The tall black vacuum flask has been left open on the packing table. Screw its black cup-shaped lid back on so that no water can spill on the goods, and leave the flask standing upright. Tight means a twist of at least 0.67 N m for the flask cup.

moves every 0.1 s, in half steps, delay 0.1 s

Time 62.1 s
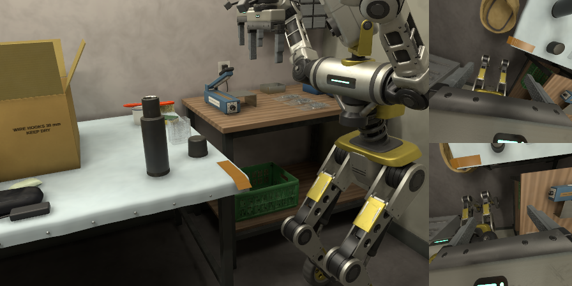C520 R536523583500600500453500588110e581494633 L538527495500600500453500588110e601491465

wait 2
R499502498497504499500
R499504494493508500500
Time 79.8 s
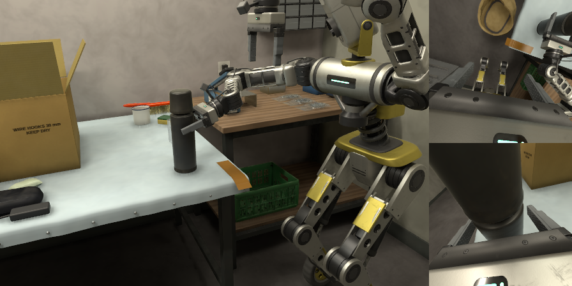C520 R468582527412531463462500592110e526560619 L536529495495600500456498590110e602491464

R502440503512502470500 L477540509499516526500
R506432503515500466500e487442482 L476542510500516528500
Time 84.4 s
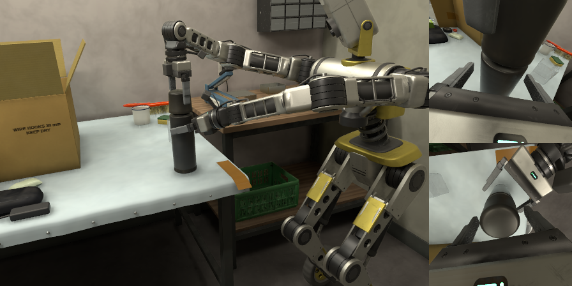C520 R473560529500600500549500413098e519531578 L470583531415529543545500589110e571545464

hold
hold
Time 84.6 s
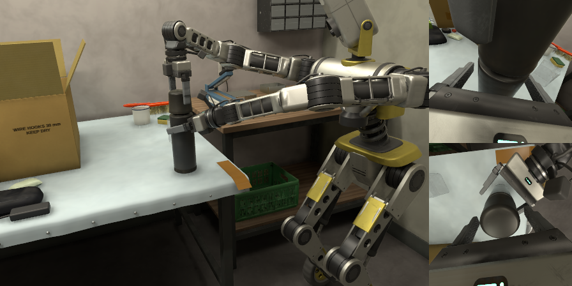C520 R473560529500600500549500413098e519531578 L468583532415529543545500589110e571545467

R500500500500500500460 L500500500500500500460
R500500500500500500460 L500500500500500500460
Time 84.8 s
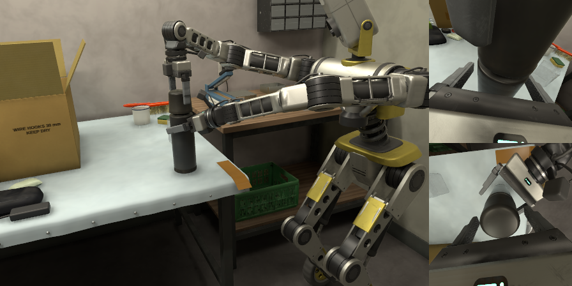C520 R473560529500600500549500413098e519531578 L468582532415529543545500589110e570545467

R500500500500500500460 L500502500500500500460
R500500500500500500490 L501502502500500500460
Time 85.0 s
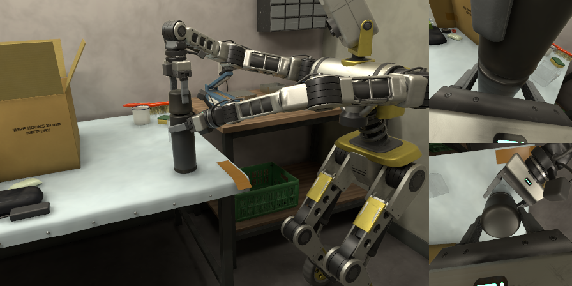C520 R473560530500600500549500413075e519531578 L468582532415529543545500589076e570545467

R500500500500500500490 L501502502500500500490
R499500498500500500490 L501502502500500500490
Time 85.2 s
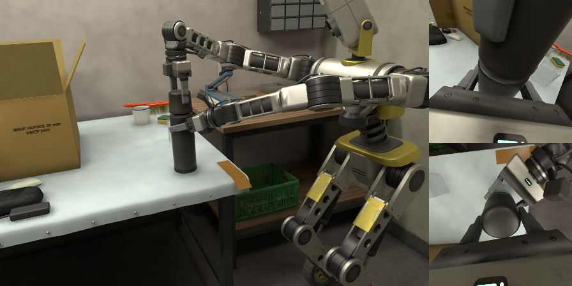C520 R473560530500600500549500413075e519531578 L468582532415529543545500589077e570545467

L501500502500500500490
hold
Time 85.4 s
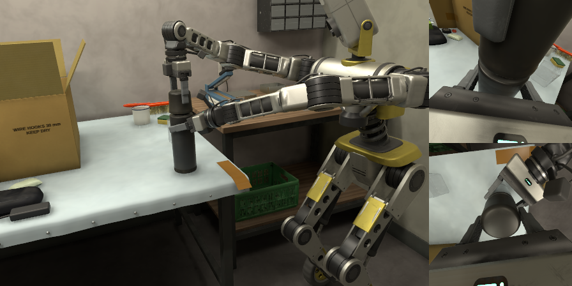C520 R473560530500600500549500413075e519531578 L468582532415529543545500589077e570545467

hold
hold
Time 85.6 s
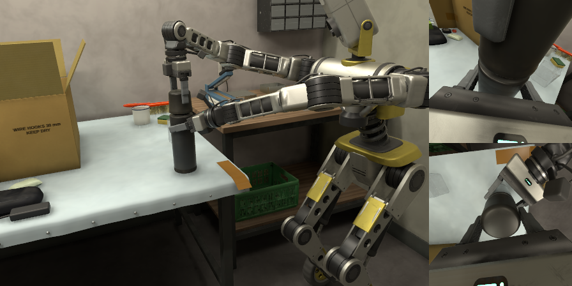C520 R472560530500600500549500413075e519531578 L468582532415529543545500589077e570545467

hold
R500500500500544500500
R500500500500586500500
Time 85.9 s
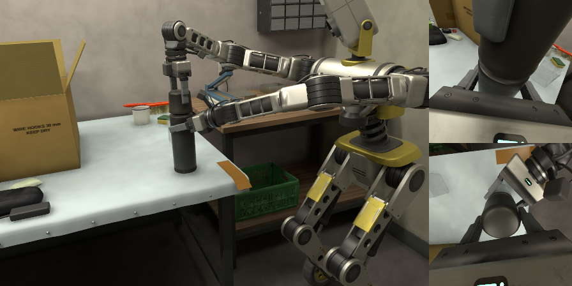C520 R472560530500600500546500411075e519531578 L468582532415529543545500589077e570545467

R499500498500604500500
R499500498500604500500e501496502
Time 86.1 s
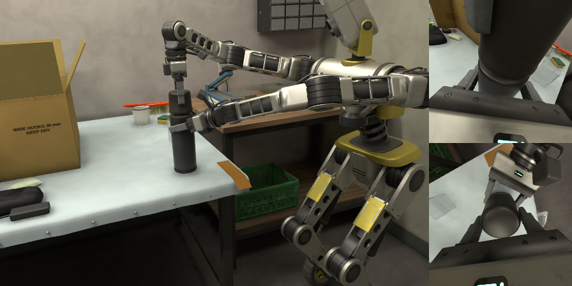C520 R473560530500600500511500401075e518532578 L468582532415529543545500589077e570545467

R500500500500606500500
R500500500500602500500
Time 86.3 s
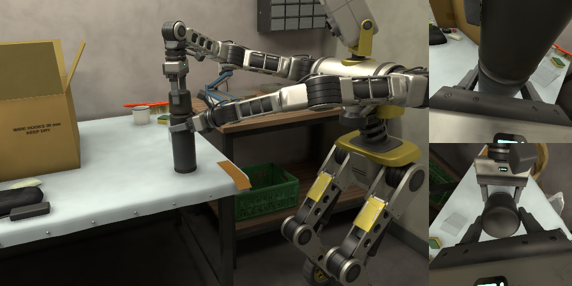C520 R472560530500600500472500404075e518532578 L468582532415529543545500589077e570545467

R500500500500576500500
R500500500500550500500
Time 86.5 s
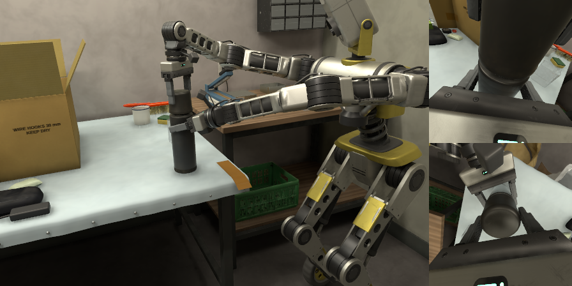C520 R473560530500600500441500420075e518532579 L468582532415529543545500589077e570545467

R500500500500538500500
R500500500500536500500
